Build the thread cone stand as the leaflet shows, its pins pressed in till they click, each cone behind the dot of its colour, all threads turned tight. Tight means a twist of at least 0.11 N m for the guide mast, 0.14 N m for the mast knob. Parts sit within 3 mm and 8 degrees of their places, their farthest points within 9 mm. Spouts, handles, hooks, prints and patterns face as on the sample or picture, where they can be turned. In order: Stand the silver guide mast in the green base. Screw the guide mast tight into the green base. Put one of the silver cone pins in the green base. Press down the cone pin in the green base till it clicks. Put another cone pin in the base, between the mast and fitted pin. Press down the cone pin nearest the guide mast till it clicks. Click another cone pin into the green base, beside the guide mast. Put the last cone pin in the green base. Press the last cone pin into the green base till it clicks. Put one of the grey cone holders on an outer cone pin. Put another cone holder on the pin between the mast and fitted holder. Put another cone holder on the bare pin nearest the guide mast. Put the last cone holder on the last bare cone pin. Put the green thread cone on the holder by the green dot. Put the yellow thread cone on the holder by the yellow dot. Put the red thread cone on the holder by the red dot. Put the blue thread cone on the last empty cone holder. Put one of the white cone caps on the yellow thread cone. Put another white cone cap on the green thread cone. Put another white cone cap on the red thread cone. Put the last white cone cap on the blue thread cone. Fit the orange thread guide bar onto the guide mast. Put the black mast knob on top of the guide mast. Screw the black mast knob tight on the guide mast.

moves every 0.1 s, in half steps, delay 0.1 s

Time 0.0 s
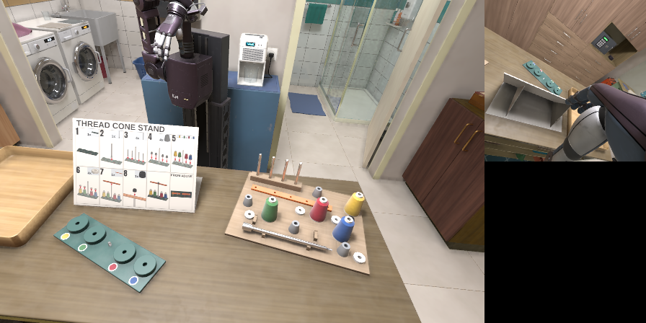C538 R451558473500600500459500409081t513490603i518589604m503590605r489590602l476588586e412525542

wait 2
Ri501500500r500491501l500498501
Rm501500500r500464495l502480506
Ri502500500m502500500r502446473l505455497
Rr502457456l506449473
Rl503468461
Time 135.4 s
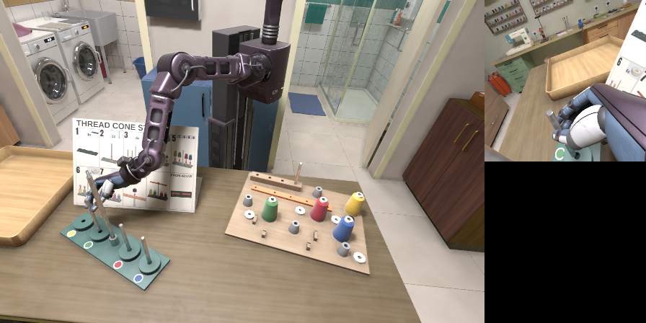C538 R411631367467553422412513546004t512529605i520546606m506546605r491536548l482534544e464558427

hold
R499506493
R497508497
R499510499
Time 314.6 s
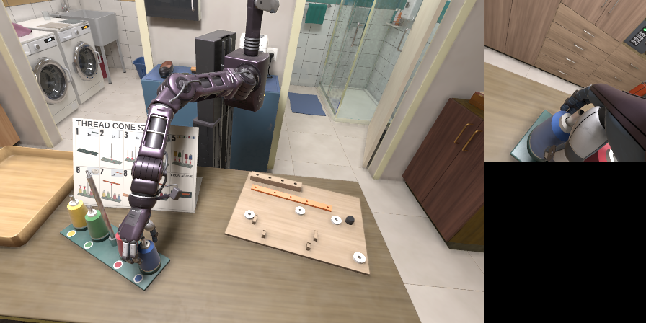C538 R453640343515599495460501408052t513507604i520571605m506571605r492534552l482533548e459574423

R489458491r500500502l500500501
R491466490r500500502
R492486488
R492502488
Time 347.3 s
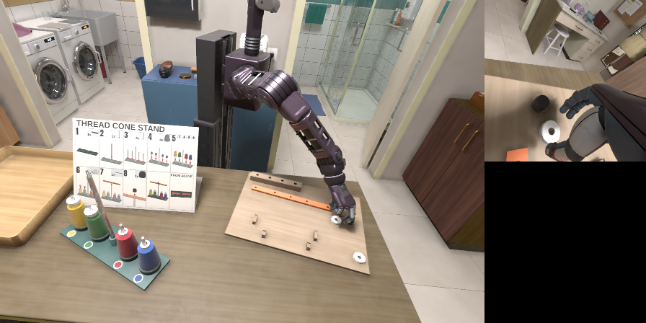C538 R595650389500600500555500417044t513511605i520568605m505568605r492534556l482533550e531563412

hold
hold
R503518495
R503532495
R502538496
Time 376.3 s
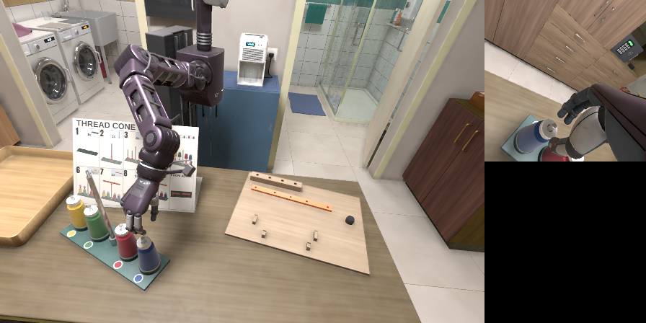C538 R456620346498600500458499409026t513519604i520558605m505557606r491534555l482533550e434557419

Rt500504500i500495500m500494500
Rt500504500i500495500m500494500
Rt500504500i500495500m500494500
Rt500504500i500495500m500494500
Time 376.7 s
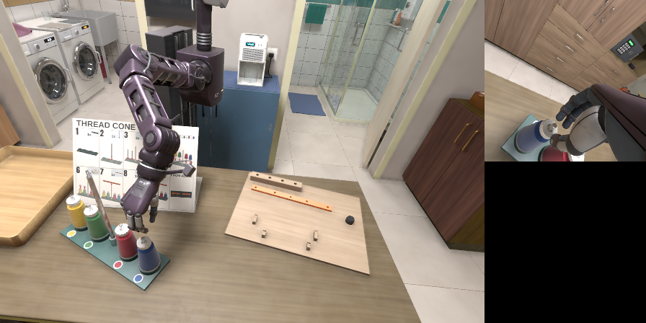C538 R456620346498600500458499409015t513523605i520552605m505549606r491534555l482533550e434557419

R504502489t500505500i500495500m500494500
Rt500505500i500495500m500495499
R505502490t500505500i500494500
Rt500505500i500495500
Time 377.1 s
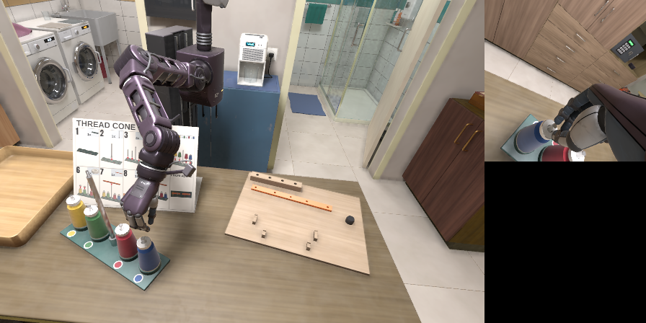C538 R456620346498600500458499409003t513529605i520546606m505543605r491534555l482533550e434557418

Rt500505500
Rt500505500
Rt500502499i500498499 B503502504
Rt500506498i499496499m500497499r500500499l500500499 B513508515
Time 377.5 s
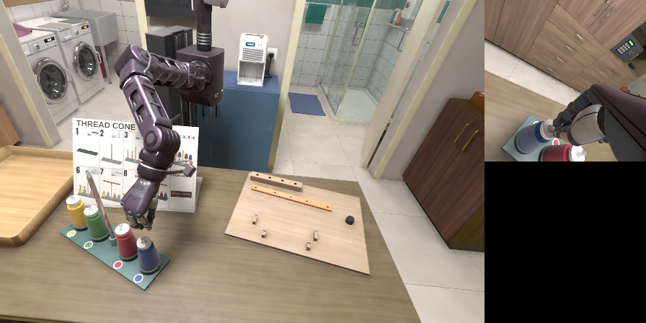C538 R457620346498600500458499409000t513534605i520542606m505542605r491534555l482533550e434557418

Rt501512495i498494497m500494497r500500497l500500498 B526516531
Rl501500498 B537523545
R515502492499500501500t500503499i499499499m500499499l501501498 B545528554
Rr500500498l501500498 B548530557
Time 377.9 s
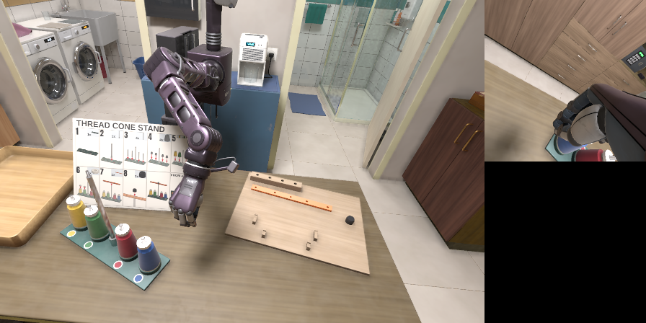C538 R489620350499600500467499406000t513535604i520541605m506541605r491534553l482533548e455557420

R501500492t500503499r500500498l500500498 B546530556
Rr500501498l500500498 B540526549
B530519537
R500500494 B517511522
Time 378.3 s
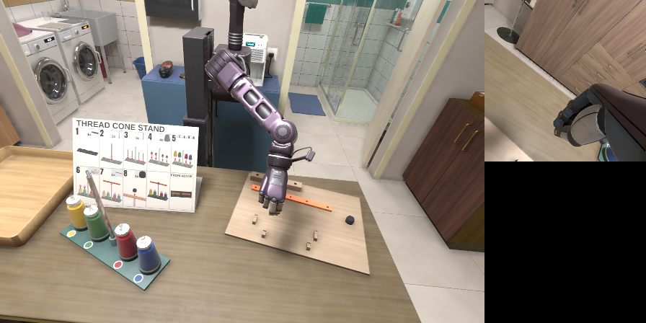C538 R538620363499600499482499402000t513535604i519542605m506541605r492534551l482534546e495556427

hold
R489486512
hold
R500502503l500500501
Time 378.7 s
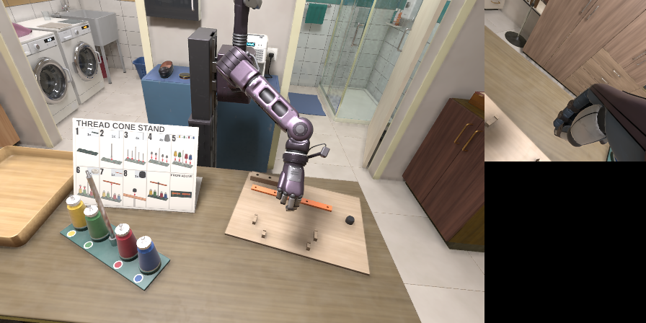C538 R545619366499600498484498401000t513535604i519542605m506541605r492535550l482534546e502553432

hold
R500506497
hold
hold
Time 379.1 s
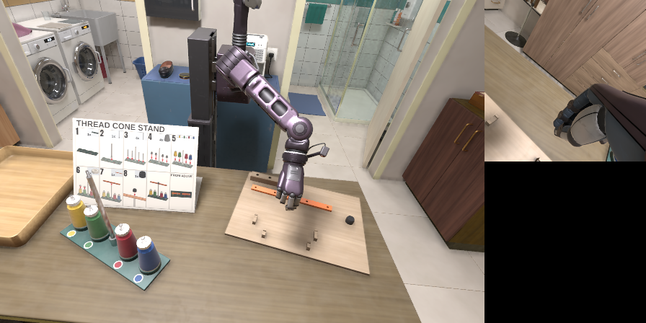C538 R545620367499600499485499401000t513535604i519542605m506541605r492535550l482534546e502553432

hold
R505512514500496500500
R512522538500492500500
R519538561500490500500
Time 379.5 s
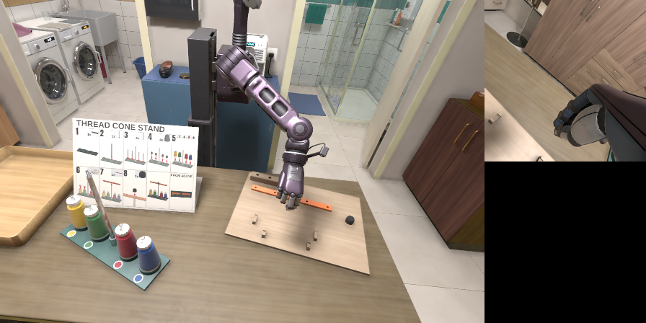C538 R546621369499600499486499401000t513535604i519542605m506541605r492535550l482534546e502552432

R524550575503488500500
R527560585503486500500
R529560590501486499500
R529562590501488499500
